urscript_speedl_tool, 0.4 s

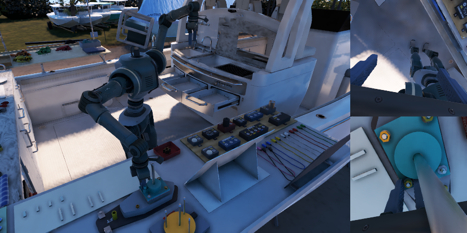R -147 777 719, 0 100 0, 40 0 -92, 18. L 116 330 1574, 0 100 0, -31 0 -95, 110. Base. Camera 865, 0 51 86, 100 0 0

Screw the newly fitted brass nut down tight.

speedl(in_tool([-0.002, -0.001, 0.000, 0.00, 0.00, -0.01]), a=5) # right
rq_move(254) # right
speedl(in_tool([0.000, 0.000, 0.000, 0.00, 0.00, 0.00]), a=5) # left
rq_move(0) # left
set_base([0.000, 0.000, 0.000])
